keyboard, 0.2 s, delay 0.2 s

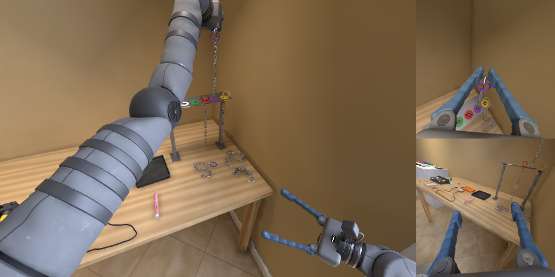R 199 484 291, -78 12 62, 56 -33 77, 124. L 29 48 805, 28 33 90, 96 0 -30, 12. Camera 702, 0 59 81, 100 0 0

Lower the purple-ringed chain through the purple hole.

L> x12
